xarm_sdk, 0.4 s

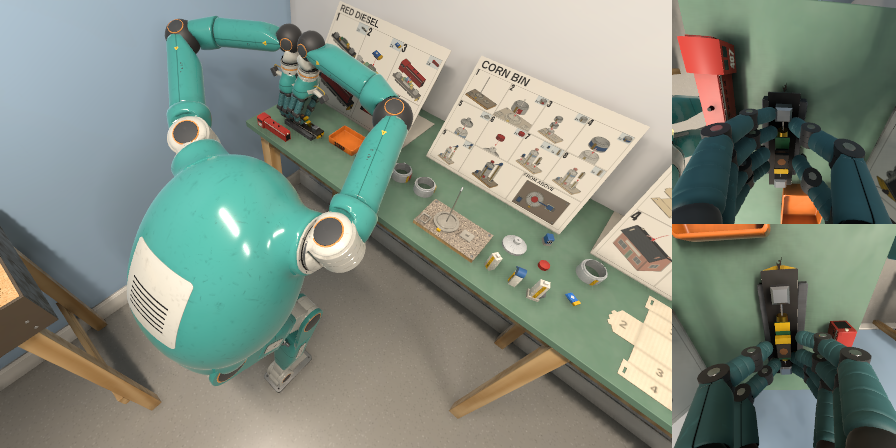R 450 182 912, 2 18 -98, -100 4 -1, 25, tips 0 -21 146, 12 21 146, -12 20 147. L 452 224 897, 0 0 -100, 100 -4 0, 12, tips 0 14 144, 12 -16 145, -12 -15 145. Base. Camera -225 -474 1588, 49 36 -80, 64 -77 4
right.set_servo_cartesian([449.6, 181.9, 912.4, -179.3, 10.5, -92.3])
right.set_gripper_position(165)
right.move_thumb(0.0, -21.2, 145.9)
right.move_index(11.5, 20.7, 146.4)
right.move_middle(-11.5, 20.1, 146.7)
left.set_servo_cartesian([452.4, 224.0, 897.3, 179.7, 0.0, 87.6])
left.set_gripper_position(83)
left.move_thumb(0.0, 13.9, 144.2)
left.move_index(11.5, -16.4, 145.4)
left.move_middle(-11.5, -14.6, 145.3)
base.move(0.0, 0.0, 0.0)

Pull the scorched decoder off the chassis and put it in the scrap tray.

right.set_servo_cartesian([450.5, 182.3, 911.8, -179.5, 10.7, -92.1])
right.set_gripper_position(108)
right.move_thumb(0.0, -15.7, 145.9)
right.move_index(11.5, 16.8, 146.4)
right.move_middle(-11.5, 15.7, 146.7)
left.set_servo_cartesian([451.9, 225.4, 886.6, 180.2, 0.0, 87.6])
left.set_gripper_position(0)
left.move_thumb(0.0, 8.6, 142.7)
left.move_index(11.5, -11.0, 144.4)
left.move_middle(-11.5, -11.1, 144.3)
base.move(-0.1, -0.1, 0.0)
